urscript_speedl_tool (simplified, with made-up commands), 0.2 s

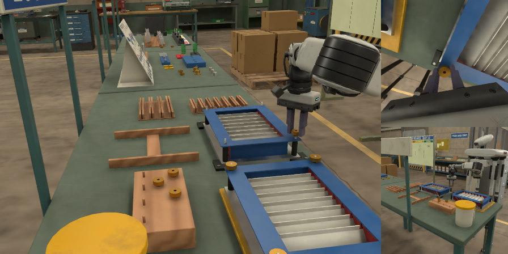R 298 396 981, 0 100 0, -69 0 72, 27. Base. Camera 488, -1 36 93, 100 3 0

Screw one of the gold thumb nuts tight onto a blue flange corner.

speedl(in_tool([-0.001, 0.001, 0.029, 0.00, 0.00, 0.00]), a=5)
rq_move(255)
set_base([0.000, 0.000, 0.00])
